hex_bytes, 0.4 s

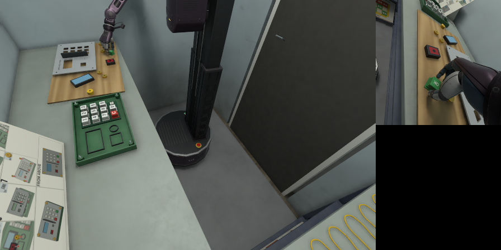R -452 619 1106, 0 100 0, -28 0 -96, 22, tips 13 16 105, 13 63 105, 6 37 63, -8 34 55, -18 33 50. Base. Camera 1501, 5 77 64, 100 -7 0

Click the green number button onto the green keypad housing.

800800800800800800DB57FF86C8008007A77F7800800800800800800800800800800800800
